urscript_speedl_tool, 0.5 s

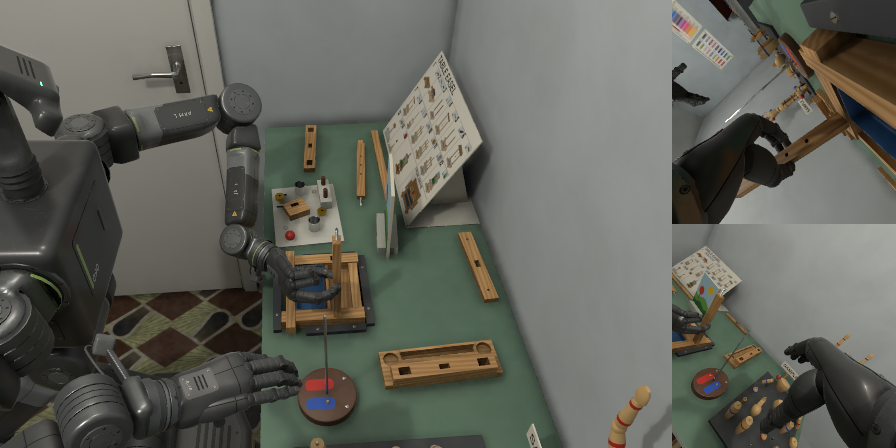R -117 708 381, 37 91 21, 80 -42 43, 96, tips 15 -12 123, 21 106 124, 4 106 125, -13 107 122, -28 104 102. L -9 889 726, 100 -1 3, -3 -2 100, 17, tips 14 -32 124, 23 -65 125, 6 -64 126, -10 -43 56, -22 -42 51. Base. Camera 1021, 0 71 71, 100 0 0

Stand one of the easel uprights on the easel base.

speedl(in_tool([0.000, 0.000, 0.000, 0.00, 0.00, 0.00]), a=5) # right
rq_move(0) # right
set_thumb([0.000, 0.000, 0.000]) # right
set_index([0.000, 0.000, 0.000]) # right
set_middle([0.000, 0.000, 0.000]) # right
set_ring([0.000, 0.000, 0.000]) # right
set_little([0.000, 0.000, 0.000]) # right
speedl(in_tool([0.000, 0.000, 0.000, 0.00, 0.00, 0.00]), a=5) # left
rq_move(153) # left
set_thumb([0.000, 0.046, 0.006]) # left
set_index([0.001, -0.032, 0.004]) # left
set_middle([0.002, -0.032, 0.004]) # left
set_ring([0.000, 0.006, 0.008]) # left
set_little([0.000, 0.001, 0.004]) # left
set_base([0.000, 0.000, 0.000])
